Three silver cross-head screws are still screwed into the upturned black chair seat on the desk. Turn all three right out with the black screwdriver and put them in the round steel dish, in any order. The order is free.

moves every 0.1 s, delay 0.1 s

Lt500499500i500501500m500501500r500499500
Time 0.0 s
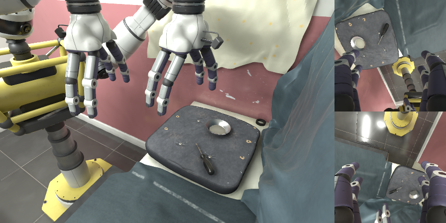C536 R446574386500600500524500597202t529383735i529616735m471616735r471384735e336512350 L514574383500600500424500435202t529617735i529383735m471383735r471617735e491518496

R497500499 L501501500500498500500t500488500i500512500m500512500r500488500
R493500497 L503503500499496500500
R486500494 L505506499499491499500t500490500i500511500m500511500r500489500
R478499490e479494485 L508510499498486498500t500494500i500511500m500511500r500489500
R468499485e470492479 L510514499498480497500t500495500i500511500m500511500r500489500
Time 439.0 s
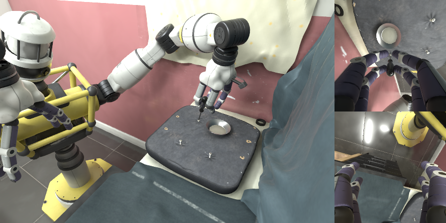C536 R389613361500600500524500597202t529383735i529616735m471616735r471384735e311583291 L550615428497597524423513437012t529519735i529482735m471478735r471524735e503562510

L489501497497547513500e500500501
L488500499498547513500e498498502
L488499501498546513500e497496502
L489499503497546513500e497495503
L491498504497543513500e496495504
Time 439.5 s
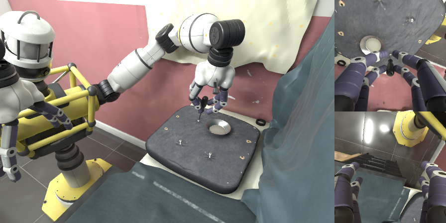C536 R389613361500600500524500597202t529383735i529616735m471616735r471384735e311584291 L543615426494597524405487529012t529519735i529482735m471478735r471524735e502561512

L493498504498536510500e496495502
L495499504499527507500e497496501
L497499502500514504500e497497500
hold
hold
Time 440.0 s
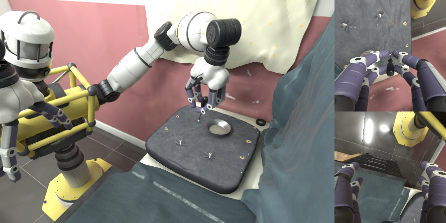C536 R389613361500600500524500597202t529383735i529616735m471616735r471384735e311584291 L540614428492597524434476572012t529519735i529482735m471478735r471524735e501560513

hold
L501501502499500500500
L502502503498498500500
L504503502499488498500e506507505
L505505499501476495500e508510501
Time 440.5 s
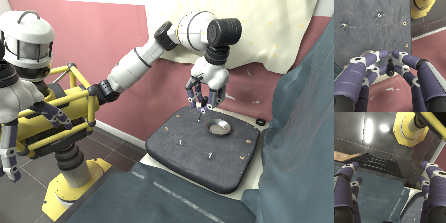C536 R389613361500600500524500597202t529383735i529616735m471616735r471384735e311584291 L540614429492597523432478570012t529519735i529482735m471478735r471524735e502561515

L508506496503464491500e503504497
L510507496503456489500e497496496
L511506498503451487500e492490496
L513505500503449486500e490488497
L513505502503448486500e489488498
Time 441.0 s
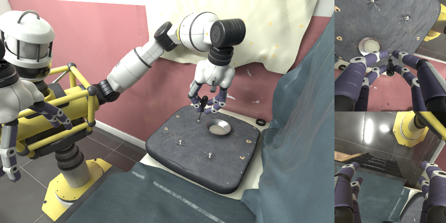C536 R389613361500600500524500597202t529383735i529616735m471616735r471384735e312584291 L544615427493597523401490511012t529519735i529482735m471478735r471524735e501559512

L513504505502448486500e488487500
L512503507502450486500
L510503509502451486500e495494505
L508502510503453487500e500500508
L506502511503454487500e502502509
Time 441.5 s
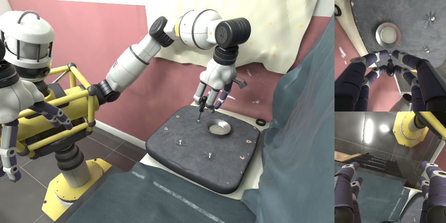C536 R389613361500600500524500597202t529383735i529616735m471616735r471384735e312584291 L550615429495597523436515425012t529519735i529482735m471478735r471524735e495553510

L504502512503453487500e501501509
L502501512503454487500e501501510
L500501512504454487500e501501510
L498501512504454487500e501501509
L496501511504455488500e500501509
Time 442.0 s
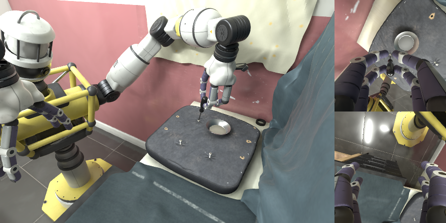C536 R389613361500600500524500597202t529383735i529616735m471616735r471384735e311583291 L552613435497597526521526406012t529519735i529482735m471478735r471524735e496554513

L494502510503454488500e499500509
L492502508504455488500e499500507
L491502507504456489500e500500505
L491503505504457489500e500500505
L490503504504457489500e499500504
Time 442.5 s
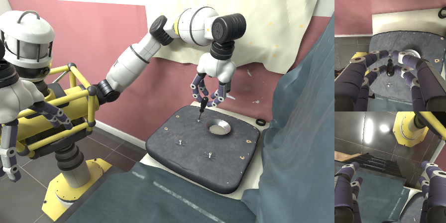C536 R389613361500600500524500597202t529383735i529616735m471616735r471384735e311584291 L548612440496596527589517457012t529519735i529482735m471478735r471524735e495553517

L490503502504457490500e499500503
L490504500504456490500e500501501
L490504499504456489500e500500501
L490505497504456489500e499500500
L492505495503456490500e500500498
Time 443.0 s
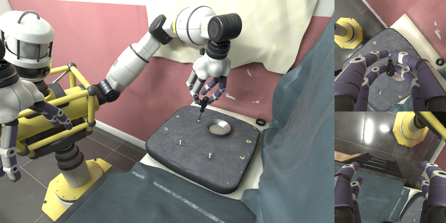C536 R389613361500600500524500597202t529383735i529616735m471616735r471384735e311584291 L543611440493596528593496536012t529519735i529482735m471478735r471524735e494552519

L493506494503456490500e500500497
L494506493503455490500e501500496
L495506491504455489500e501501495
L497507491503461491500e508507496
L498506493502467493500e515515500
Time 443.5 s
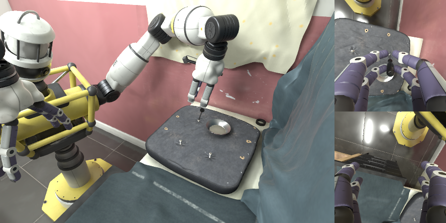C536 R389613361500600500524500597202t529383735i529616735m471616735r471384735e311584291 L539612436492596526533478592012t529519735i529482735m471478735r471524735e493551518

L500505497501479496500e515515501
L501505499
L500505500500498501500
hold
Lm500548475
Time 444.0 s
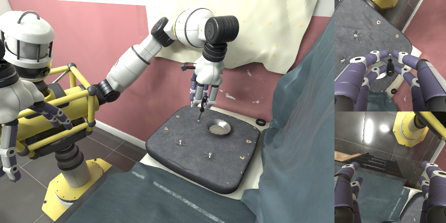C536 R389613361500600500524500597202t529383735i529616735m471616735r471384735e311584291 L538613434491596525499475597012t529519735i529482735m471478735r471524735e497555518

hold
hold
L501501503500511504500
L502498505499524507500e504504500
L504498507498533509500e498498501
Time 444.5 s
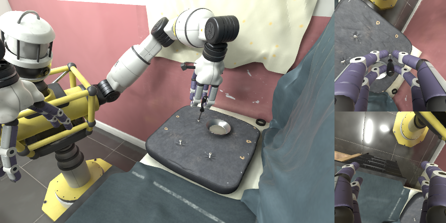C536 R389613361500600500524500597202t529383735i529616735m471616735r471384735e312584291 L538612434491596525512476596012t529519735i529482735m471478735r471524735e498556518

L503497509498539510500e495495502
L505498509498541511500e495495502
L507499508497542511500e496496501
L508499507497542510500e496495500
L508499505498543510500e498498499
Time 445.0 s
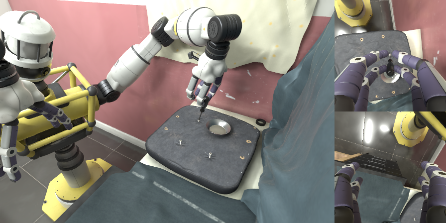C536 R389613361500600500524500597202t529383735i529616735m471616735r471384735e312584291 L541611439490596527578490562012t529519735i529482735m471478735r471524735e496555519

L509499503498542510500e499499498
L510500502497543510500e500500498
L511500501497543510500m500548474e501501498
L511501499497544510500e503502498
L510502496497544510500e504503497
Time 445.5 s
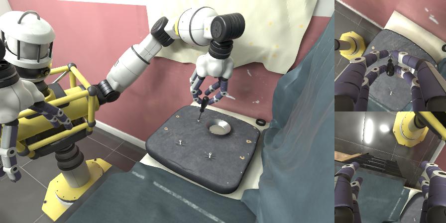C536 R389613361500600500524500597202t529383735i529616735m471616735r471384735e312584291 L546611441493596528599509493012t529519735i529482735m471478735r471524735e497555518

L510502495497545511500e505505496
L509503494497544511500e505506496
L508503492497546511500e505506496
L506503491497546511500e505506496
L504503490497546511500e506506496
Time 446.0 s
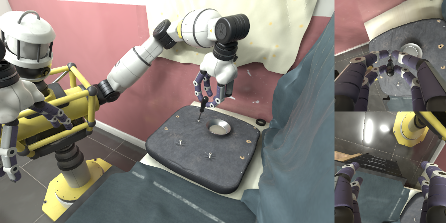C536 R389613361500600500524500597202t529383735i529616735m471616735r471384735e312584291 L551612438496596527556525421012t529519735i529482735m471478735r471524735e500558515

L502503489496546511500e506507496
L500503489496546511500e506507497
L498503489497547512500e505506496
L496502490497546512500e504504496
L494502490497547512500e503504497
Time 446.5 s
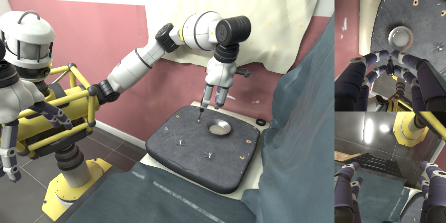C536 R390613361500600500524500597202t529383735i529616735m471616735r471384735e312584291 L552614432497597524468522408012t529519735i529482735m471478735r471524735e503562513

L492502491497547512500e502503498
L491502493497546512500e501502499
L490501495497546512500e500500501
L489500497497546512500e500499502
L488500499497547513500e499498502
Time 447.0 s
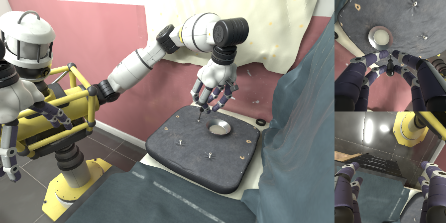C536 R389613361500600500524500597202t529383735i529616735m471616735r471384735e311584291 L548615427495597522405502469012t529519735i529482735m471478735r471524735e504563512

L489500501497546513500e497497503
L490499503497547513500e496496503
L490498504497544512500e495495504
L492498505498537509500e496495504
L496500504499523506500e497497503
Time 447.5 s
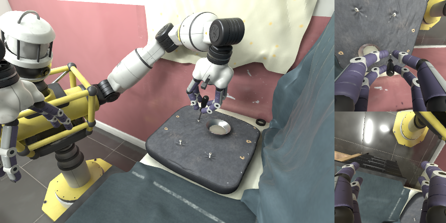C536 R389613361500600500524500597202t529383735i529616735m471616735r471384735e311584291 L541614428491597522422479560012t529519735i529482735m471478735r471524735e502561515

L500503501500499500500e501502501
L505506498502476494500e503504499
L509507496503460490500e499498496
L512507496503450488500e493491494
L513506498503446486500e490489495
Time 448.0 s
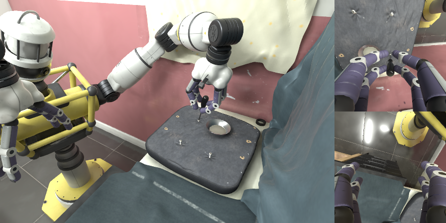C536 R389613361500600500524500597202t529383735i529616735m471616735r471384735e311583291 L542615427492597523408485535012t529519735i529482735m471478735r471524735e501559512

L514505500503446486500e489488497
L513504503502449486500e488487499
L512504506502451486500
L511503508502451486500e494494505
L510503509502452487500e500499507
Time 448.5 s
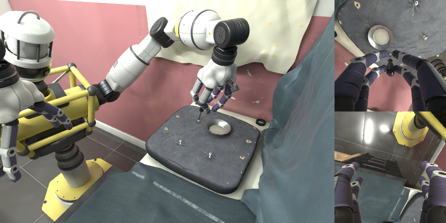C536 R389613361500600500524500597202t529383735i529616735m471616735r471384735e312584291 L549615428495597523418509443012t529519735i529482735m471478735r471524735e495553509

L508502511503452487500e502502508
L506502511503453487500e502502509
L504502512503453487500e502502510
L502502512503454487500e501501510
L500501512504453487500e501502510
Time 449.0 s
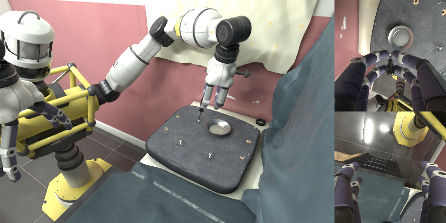C536 R389613361500600500524500597202t529383735i529616735m471616735r471384735e311584291 L552614433496597524486524404012t529519735i529482735m471478735r471524735e495554512

L498501512504454487500e501501509
L496501511504455488500e500500509
L494502510504456488500e500500508
L493502508504456488500e499500506
L492502507504456489500e499500506
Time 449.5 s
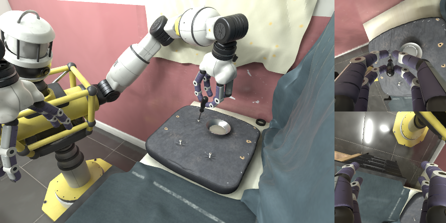C536 R389613361500600500524500597202t529383735i529616735m471616735r471384735e311584291 L550612439496596527574521436012t529519735i529482735m471478735r471524735e495553517

L491503505504455489500e500501505
L490503504504455489500e499500504
L490503502504456489500e499500503
L490504500504456489500e500500502
L490504499504455489500e500500501
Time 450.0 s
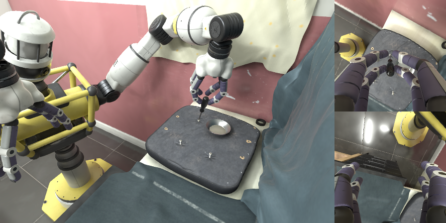C536 R389613361500600500524500597202t529383735i529616735m471616735r471384735e311584291 L544611440494596528599502513012t529519735i529482735m471478735r471524735e494552519

L490505497504455489500e500500499
L492505495503456490500e500500497
L493506493503455490500e500500497
L494506492503455490500e501500496
L495506491504454489500e501501495
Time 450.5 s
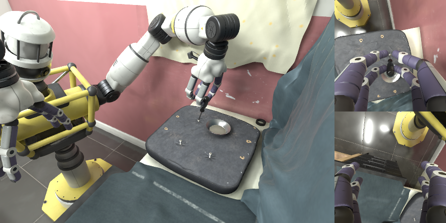C536 R389613361500600500524500597202t529383735i529616735m471616735r471384735e312584291 L540612438492596527563484576012t529519735i529482735m471478735r471524735e493552518

L497506492503459491500e507507496
L499506493502467493500e515515500
L501506496501478496500e515515501
L501505499501490499500m500548475e509509501
hold
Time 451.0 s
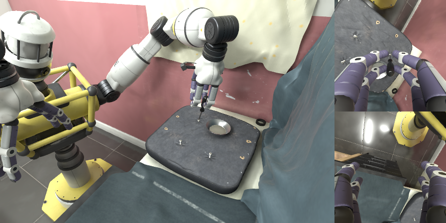C536 R389613361500600500524500597202t529383735i529616735m471616735r471384735e311584291 L538613434491596525500475597012t529519735i529482735m471478735r471524735e496555517

hold
hold
hold
L501504501500501501500
L501501503499510503500
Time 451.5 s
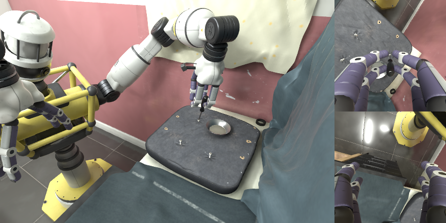C536 R389613361500600500524500597202t529383735i529616735m471616735r471384735e311584291 L538613433491596525499475597012t529519735i529482735m471478735r471524735e497555517

L501498505499522506500e503503501
L502498507499532509500e498499501
R500500500 L503498508498538510500e495495501
L505498509498542511500e495495502
L507498508498542511500e496496501
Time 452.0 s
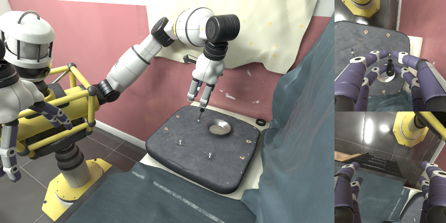C536 R390613361500600500524500597202t529383735i529616735m471616735r471384735e312584291 L539612437491596527551482584012t529519735i529482735m471478735r471524735e497555518

L508498507498542511500e496496500
L509499506498542510500e497497500
L509499504497544510500e498498500
L510500502497544510500e500500499
L510501500498542510500e501501497
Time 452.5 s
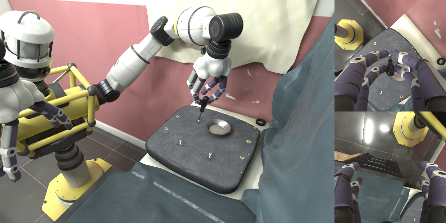C536 R390613361500600500524500597202t529383735i529616735m471616735r471384735e312584291 L544611440493596528598502519012t529519735i529482735m471478735r471524735e496554519

L511501499498543510500m500548474e503503497
L510501497497544510500e504504497
L510502495497545511500e504505497
L509503494497545511500e505505496
L508503492497545511500e505505496
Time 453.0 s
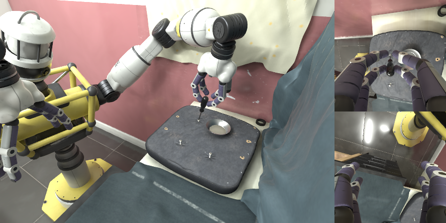C536 R390613361500600500524500597202t529383735i529616735m471616735r471384735e312584291 L550612439495596528577521440012t529519735i529482735m471478735r471524735e498557517

L506502491497545511500e506506496
L504503490497546511500e506507496
L503504489497547511500e506507496
L501504489497547512500e506507496
L498503489497547512500e505505496
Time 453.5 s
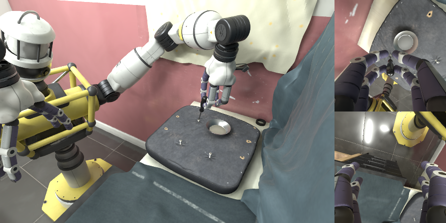C536 R390613361500600500524500597202t529383735i529616735m471616735r471384735e312583291 L552613433497597525488525404012t529519735i529482735m471478735r471524735e502561513

L496502490497547512500e504505497
L494502490497548512500e503504498
L492502491497547512500e502503498
L491501493497547512500e501502499
L490501495497547513500e501501500
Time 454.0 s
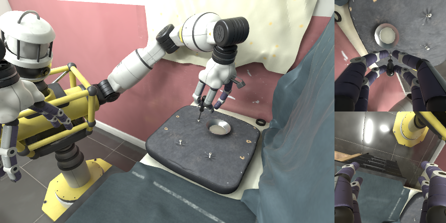C536 R389613361500600500524500597202t529383735i529616735m471616735r471384735e312584291 L549614428497597523418510444012t529519735i529482735m471478735r471524735e504563512

L489500497497547513500e500499501
L489500499497546512500e498498502
L489500501497546512500e497497502
L489499503498544512500e496495503
L490498504498543511500e496494503
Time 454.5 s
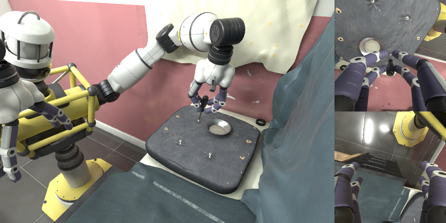C536 R390613361500600500524500597202t529383735i529616735m471616735r471384735e312584291 L543614427493597522409485538012t529519735i529482735m471478735r471524735e503562513

L492499505498537510500e496495504
L495501504498525507500e498498503
L500503501500501501500e501501501
L504505498502478495500e503504498
L509506496503460490500e499499496
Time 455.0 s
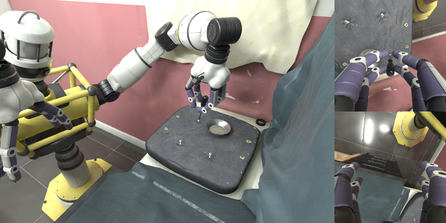C536 R389613361500600500524500597202t529383735i529616735m471616735r471384735e312584291 L540614428492597523426479564012t529519735i529482735m471478735r471524735e502561515

L512506496503450487500e493492495
L513505498503447486500e489488495
L514505501502447486500e488487497
L514504503502448486500e488487499
L512503505502450487500e490489500
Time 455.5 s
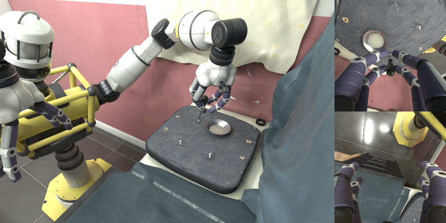C536 R389613361500600500524500597202t529383735i529616735m471616735r471384735e312584291 L547615427494597523402500478012t529519735i529482735m471478735r471524735e498556511

L511503507502451486500e494494504
L510502509502451486500e499499506
L508502510502453487500e502501508
L506501511503453487500e502501509
L504501512503454487500e502501509
